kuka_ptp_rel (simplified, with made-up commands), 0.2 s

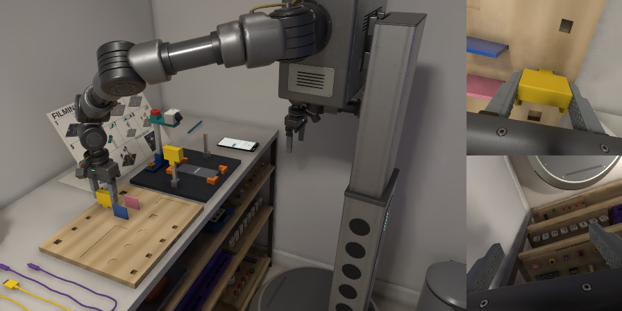R joints -27 6 -12 131 -1 -103 14, 226 -222 26, 0 0 -100, 0 100 0, 110. L joints 81 36 -126 62 -50 12 38, 575 436 52, 0 0 -100, 99 10 0, 58. Torso joints 877. Base. Camera -258 1043 703, 46 -75 -48, -86 -51 -2

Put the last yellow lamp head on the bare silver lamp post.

R: PTP_REL {A1 -0.10, A2 0.03, A3 0.00, A4 0.06, A5 0.00, A6 0.08, A7 0.01}
L: PTP_REL {A1 2.04, A2 1.35, A3 0.43, A4 2.93, A5 -1.58, A6 -0.80, A7 0.53}
L: GRIP(47.7)
